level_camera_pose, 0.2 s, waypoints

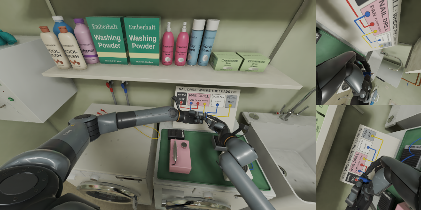R 260 467 421, -66 4 75, 67 49 56, 17, tips 17 25 124, 26 71 125, 6 44 75, -13 40 67. L 261 453 432, 92 -29 -26, -39 -81 -45, 0, tips 15 -34 106, 25 -55 110, 6 -45 64, -14 -43 56. Base. Camera 703, 0 66 75, 100 0 0
R565617355434504575567549556017t500500500i500500500m500500500r500500500 L565613358592471474461419455000t500500500i500500500m500500500r500500500 B500500500

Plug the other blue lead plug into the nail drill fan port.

R564617356444505583577542549016t500499500i500498499m500500499r500500499 L565613358592470474461419456000t502495498i499507496
